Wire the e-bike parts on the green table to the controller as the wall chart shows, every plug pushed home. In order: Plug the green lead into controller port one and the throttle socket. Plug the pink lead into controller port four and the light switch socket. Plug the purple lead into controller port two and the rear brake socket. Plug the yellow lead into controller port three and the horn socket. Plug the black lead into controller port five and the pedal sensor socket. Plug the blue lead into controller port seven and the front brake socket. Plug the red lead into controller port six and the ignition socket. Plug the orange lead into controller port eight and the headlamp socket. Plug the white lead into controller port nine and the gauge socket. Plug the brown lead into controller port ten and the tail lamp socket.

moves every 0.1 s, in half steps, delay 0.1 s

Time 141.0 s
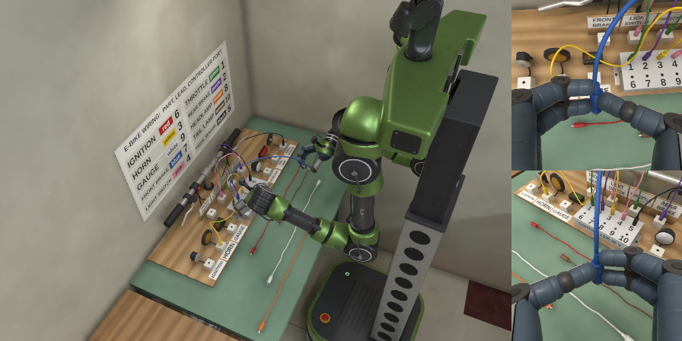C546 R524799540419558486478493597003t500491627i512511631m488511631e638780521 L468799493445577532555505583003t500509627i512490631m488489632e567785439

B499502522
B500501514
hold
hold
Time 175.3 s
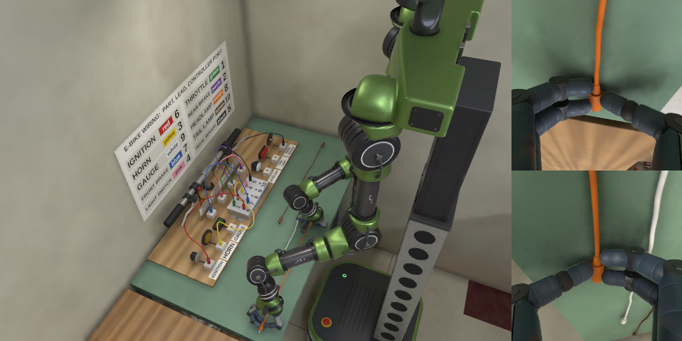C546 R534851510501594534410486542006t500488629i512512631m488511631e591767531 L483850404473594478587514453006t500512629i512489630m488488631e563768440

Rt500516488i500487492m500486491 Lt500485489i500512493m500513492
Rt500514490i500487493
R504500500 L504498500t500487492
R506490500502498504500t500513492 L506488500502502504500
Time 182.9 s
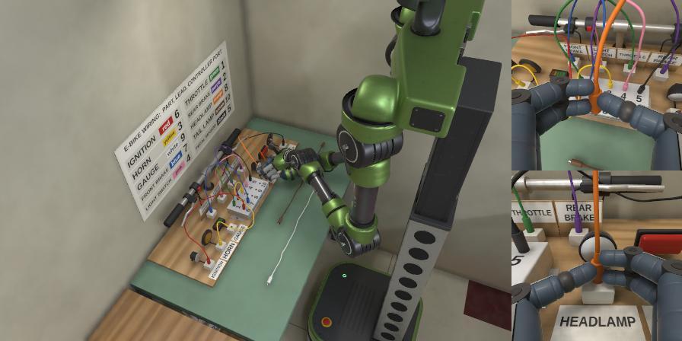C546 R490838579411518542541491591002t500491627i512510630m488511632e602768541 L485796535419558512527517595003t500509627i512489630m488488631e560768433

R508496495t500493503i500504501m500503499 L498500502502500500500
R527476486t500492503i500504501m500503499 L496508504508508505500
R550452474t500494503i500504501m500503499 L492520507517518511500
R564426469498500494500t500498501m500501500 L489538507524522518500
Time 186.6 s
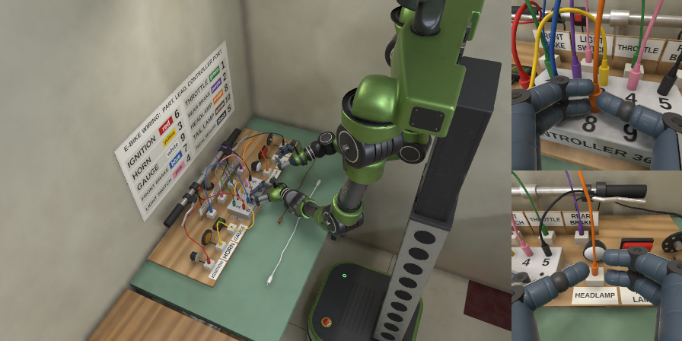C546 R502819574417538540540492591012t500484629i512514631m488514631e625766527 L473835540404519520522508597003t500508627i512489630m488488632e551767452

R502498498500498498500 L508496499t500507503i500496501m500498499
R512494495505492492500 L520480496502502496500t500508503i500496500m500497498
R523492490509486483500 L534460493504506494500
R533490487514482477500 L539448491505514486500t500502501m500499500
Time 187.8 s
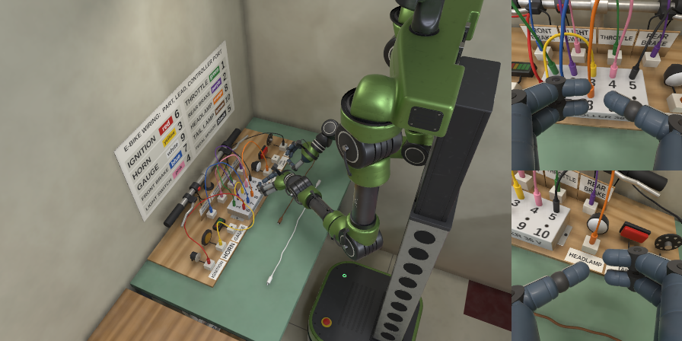C546 R514817570423557529511467594012t500484629i512514631m488514631e628764523 L485819538419550531541510591013t500516630i512486630m488485631e562768431

R539504491516480473500 L523488434463530491500
R539506491516480473500 L520492424465532491500
R539508491514480473500 L517496414465534491500
R539510491514480473500 L513500409465534491500
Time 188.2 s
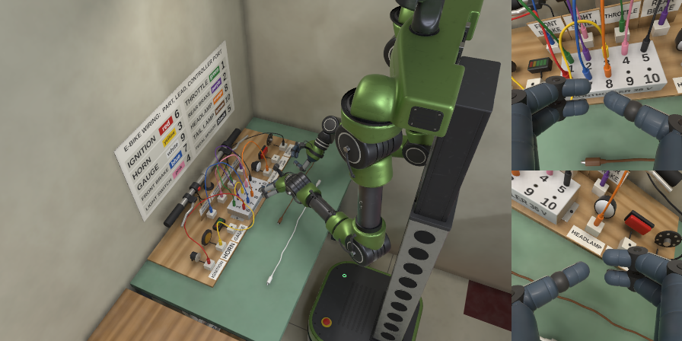C546 R520818569428565526496459591012t500484629i512514631m488514631e629764522 L489817529426560530552524582013t500516630i512486630m488485631e567767425

R538510493516478473500 L508502401463534491500
R538512493516478473500 L506506395463532491500
R536514493516478473500 L503508391463532491500
R536516493516480473500 L501512388463532491500
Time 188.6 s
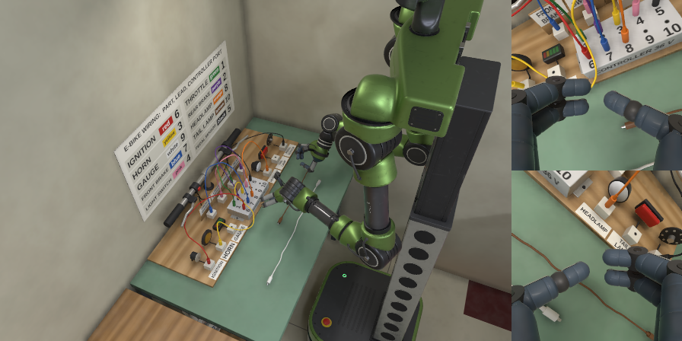C546 R526820568436573523478454586012t500484629i512514631m488514631e630764523 L491817514435570531568535564013t500515630i512486630m488485631e574765422

R534516493516480473500 L499514384463532493500
R534518493516480473500 L497518382461532493500
R532520493516478473500 L495520382461532491500
R532522495516478471500 L493522384461532491500
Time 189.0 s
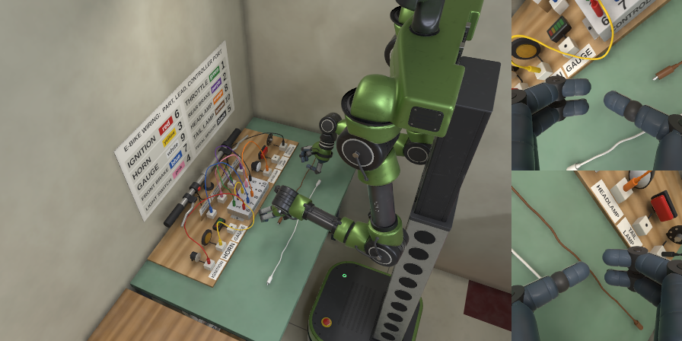C546 R533823567446581523459451577012t500484629i512514631m488514631e630764524 L491820493445579527581544538013t500515630i512486630m488485631e580765425

R530522496516478473500 L491524386461530491500
R528524496516480473500 L493528390461530491500
R526524494516480473500 L492530394461530491500
R526526494516480473500 L492532400461532493500
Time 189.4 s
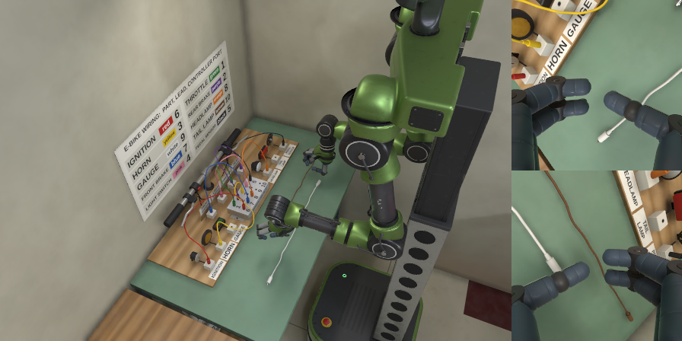C546 R538827566456586524442452566012t500484629i512514631m488514631e630765527 L490824474453586519588545513013t500515630i512486630m488485631e581765430

R524528494516480473500 L493534406461532493500
R522530494516480473500 L493538414461532493500
R518530495516478473500 L496540422461532491500
R516530495514478473500 L497542434461532493500
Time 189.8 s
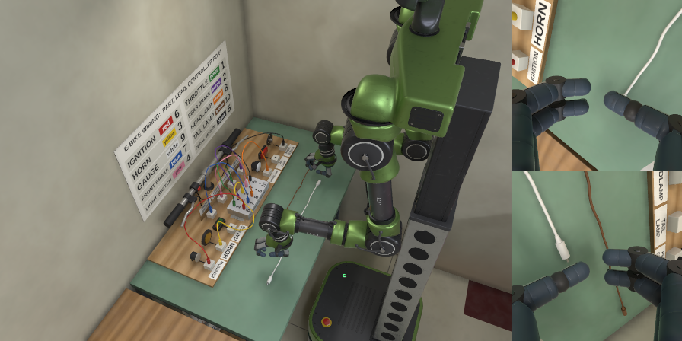C546 R542831565466590528430456556012t500484629i512514631m488514631e628765530 L489828460459591510590542491013t500515630i512486630m488485631e579766433

R516532495514478473500 L498542446461532493500
R514534495516480473500 L501544460461534493500
R512532495516480475500 L504542472463532493500
R508522497511486481500 L503530484473522494500
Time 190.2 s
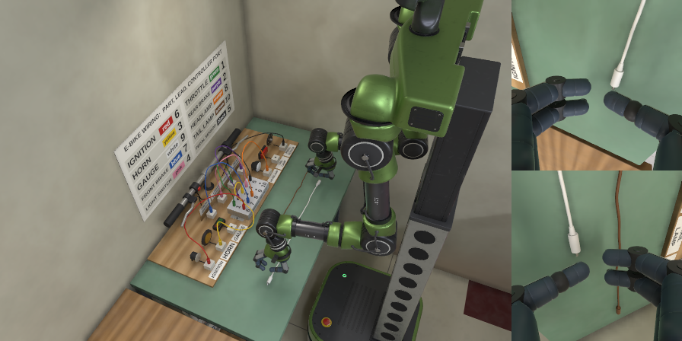C546 R544837564476592532417464543012t500484629i512514631m488514631e625766533 L489836449464593498588533466013t500515630i512486630m488485631e576766434

hold
R502504500 L502506498494504498500
hold
hold
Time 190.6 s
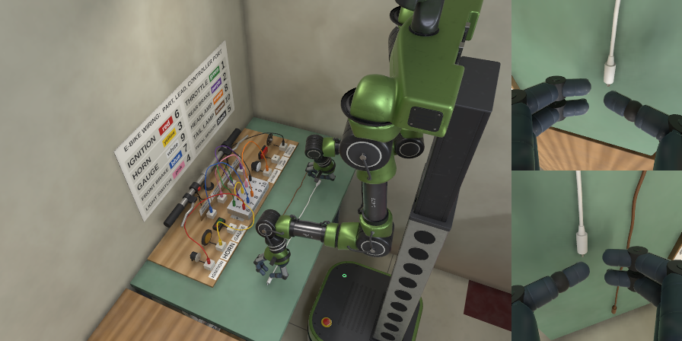C546 R546840564483592535411470534012t500484629i512514631m488514631e622767535 L489840446466593489584525451013t500515630i512486630m488485631e573767433

hold
hold
R501520490503510488500 L506520506492496499500
R501540482502520478500 L513540509484492495500
R499548482502520476500 L513548509481492491500
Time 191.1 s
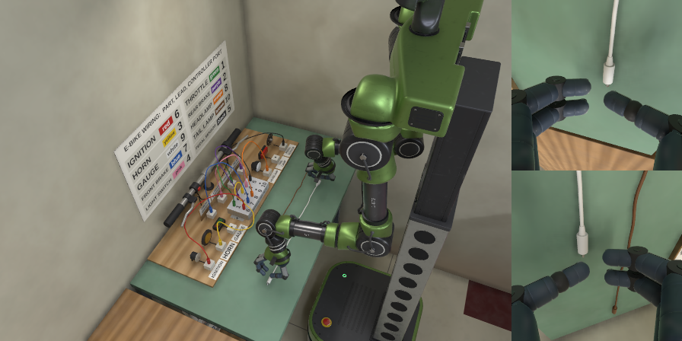C546 R546841564485592536411471535012t500484629i512514631m488514631e622767535 L489841446466593488584524451013t500515630i512486630m488485631e573767433

R499544490496514480500 L506542506487494489500
R500536496 L502534502493496491500
R504530498 L502528500
R504518498 L504518500
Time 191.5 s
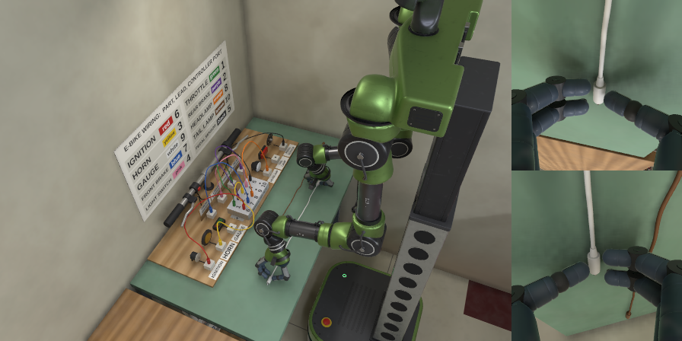C546 R546849562499593536412482543012t500484629i512514631m488514631e612768537 L491849447472593478587515453013t500515630i512486630m488485631e567768435

hold
R502504500500500500500t500499501
Rt500498502 L502504500t500502501
hold
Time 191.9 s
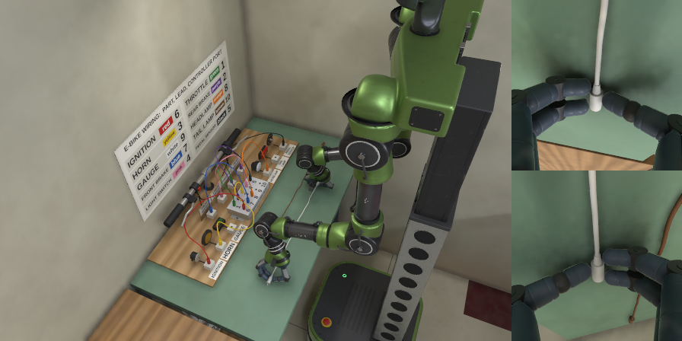C546 R546851562500593536412483544011t500486628i512514631m488514631e611768537 L491850447473594478587514453011t500514628i512486630m488485631e566768435

Rt500498503 Lt500503502
Rt500503502i500495500m500495500 Lt500497502i500505501m500505500
Lt500497501
Rt500504501i500495500m500495500 Lt500497501i500505500m500505500
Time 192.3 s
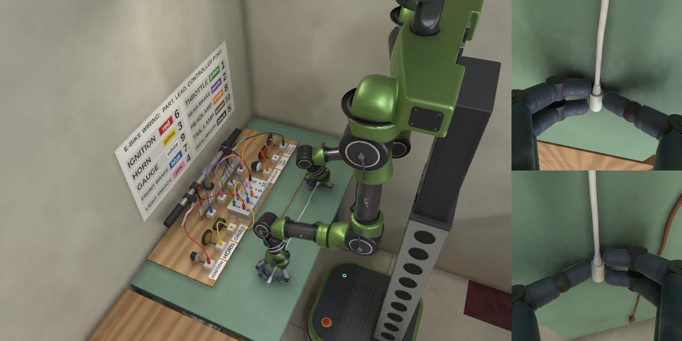C546 R546851562500593536412483544010t500486628i512514631m488514631e611768537 L491851447473594478587514453011t500514628i512486630m488486631e566768435

Rt500499500i500499500m500499499 Lt500501500i500501499m500501499
Rt500506496i500494497m500494496 Lt500494496i500505497m500505496
Rt500512492i500490494m500489493 Lt500488492i500509495m500510494
Rt500516488i500486492m500485491 Lt500484489i500513493m500513492
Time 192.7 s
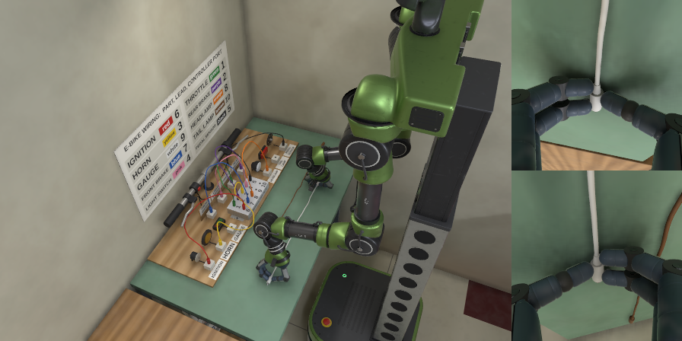C546 R546851562500593536412483544005t500488628i512511630m488512631e611768537 L491851447473594478587514453006t500512628i512489630m488489631e566768435

Rt500515490i500487493
Lt500488492
hold
R502496498502498502500 L502498500500502502500
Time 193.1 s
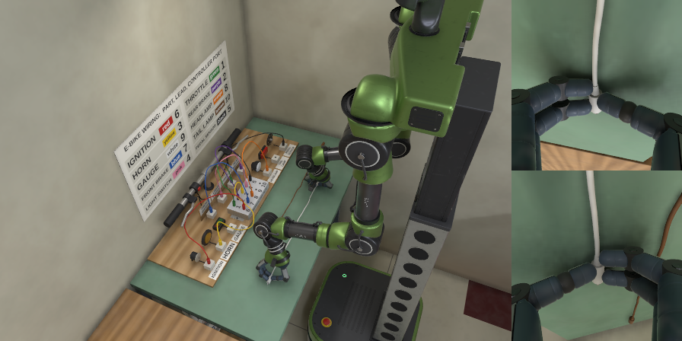C546 R546851562500593536412483544003t500491626i512510630m488512631e611768537 L491851447473594478587514453003t500509626i512489630m488488631e566768435

R502486498502498506500 L502486498502502506500
R500470496501502512500 L502470502509498509500
R493450491496510522500t500510494i500490494m500488493 L503450510519488513500t500489494i500512494m500512493
R487436485490518529500t500509495i500491495m500489494 L501436518529478514500t500492496i500509495m500510495
